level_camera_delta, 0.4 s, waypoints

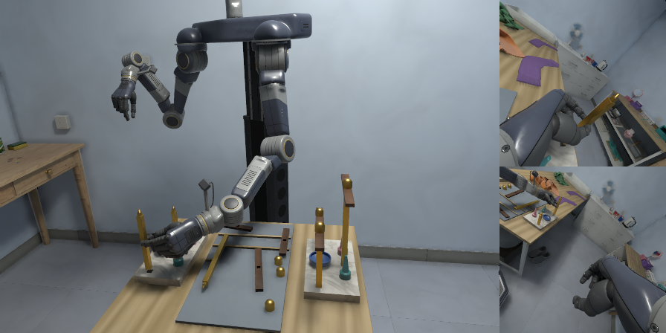R -495 278 1420, 0 100 1, -21 1 -98, 15, tips 15 26 124, 15 68 125, 6 43 74, -10 41 66, -21 39 59. L -293 488 812, -96 25 16, 16 1 99, 2, tips 15 -36 124, 16 -59 126, 7 -45 63, -10 -43 56, -22 -42 51. Base. Camera 605, -2 34 94, 100 5 0

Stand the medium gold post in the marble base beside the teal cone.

R500500500500500500499t500500500i499501500m500500500r500500500l500500499 L501507499499500500498t502488496i502512496m500500501r500500500l501501502 B500500500
